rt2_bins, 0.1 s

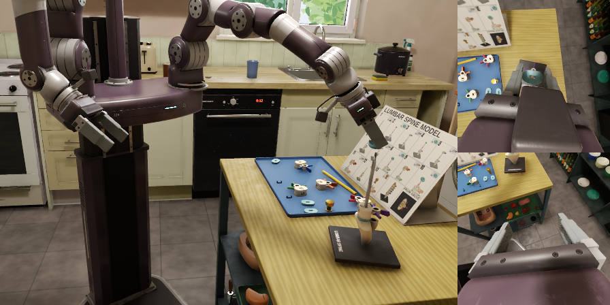R 299 -164 303, 58 53 -62, 74 -66 13, 94. L 650 377 316, 41 46 -79, 73 -68 -1, 43. Base. Camera 1156 -496 627, -73 58 -36, 61 79 4

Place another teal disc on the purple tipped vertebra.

0 128 128 128 128 128 128 0 130 127 127 128 128 128 165 128 128 128
